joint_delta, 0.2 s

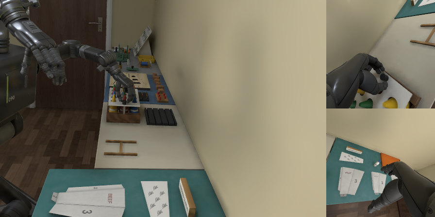R joints 144 63 -84 104 -85 108 -131, 400 -320 435, 0 0 -100, 99 -15 0, 96, tips 15 -12 123, 21 106 124, 4 106 125, -13 107 122, -28 104 102. L joints 125 91 -116 125 73 -56 29, 430 363 128, 5 -1 -100, -98 18 -5, 29, tips 15 -24 125, 24 -69 126, 7 -68 125, -10 -40 64, -21 -39 58. Torso joints 212. Base. Camera 819 -1018 680, -12 92 -38, 98 17 10

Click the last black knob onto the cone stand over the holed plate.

L502500503501503496500501t500500500i500500500m500500500r500500501l500500501
